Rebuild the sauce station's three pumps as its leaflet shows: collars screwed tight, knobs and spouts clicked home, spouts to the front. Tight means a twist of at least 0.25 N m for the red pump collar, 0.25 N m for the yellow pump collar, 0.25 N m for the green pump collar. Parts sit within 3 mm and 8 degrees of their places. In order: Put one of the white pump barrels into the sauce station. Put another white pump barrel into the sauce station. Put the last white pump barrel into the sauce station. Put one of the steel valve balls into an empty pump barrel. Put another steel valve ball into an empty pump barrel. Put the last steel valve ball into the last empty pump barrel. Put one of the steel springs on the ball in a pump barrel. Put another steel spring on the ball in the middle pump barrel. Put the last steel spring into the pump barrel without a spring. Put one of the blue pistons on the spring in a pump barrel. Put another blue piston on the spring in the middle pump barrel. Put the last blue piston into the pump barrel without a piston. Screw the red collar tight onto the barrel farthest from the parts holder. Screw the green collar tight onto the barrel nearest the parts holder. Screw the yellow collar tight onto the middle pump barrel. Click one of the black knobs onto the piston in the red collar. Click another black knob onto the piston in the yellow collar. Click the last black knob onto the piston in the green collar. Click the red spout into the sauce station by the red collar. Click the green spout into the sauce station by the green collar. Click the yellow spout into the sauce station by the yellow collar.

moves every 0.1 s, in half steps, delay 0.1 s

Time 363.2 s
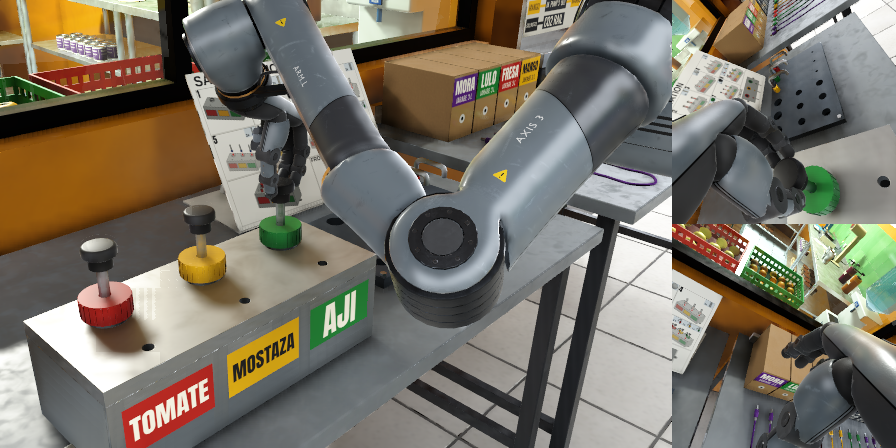C525 R588517586500600499453501588096t517487622i529606623m506607625r482607621e665531563 L483580456500600500459500409033t516480624i526430625m506430625r486457556e522564371

Lt501504500i501494500r500503506
L500498500t501501500m500497500r500502506
Lr500501505
Lt500499500r500500504
L500496500
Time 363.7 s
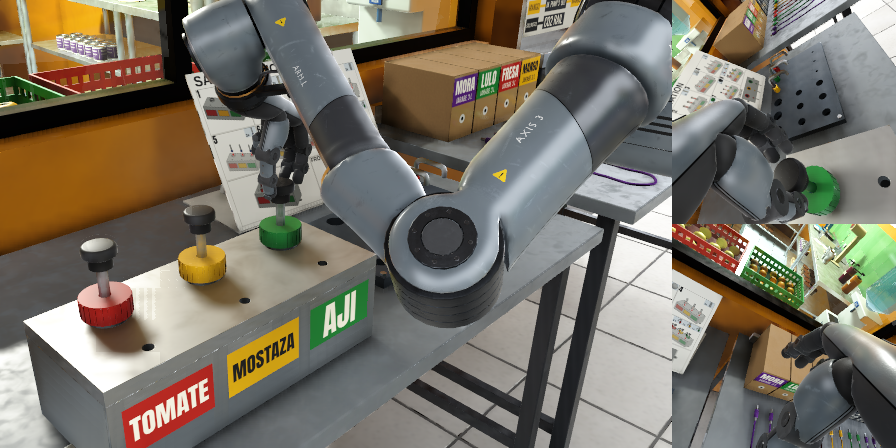C525 R588517586500600499453501588096t517487622i529606623m506607625r482607621e665531563 L483580456500600500459500409045t517484624i526423625m506423625r487460564e522564371

L500480500
L503462506
L514454534500498500500
L524454564500496500500
L532468588500494500500
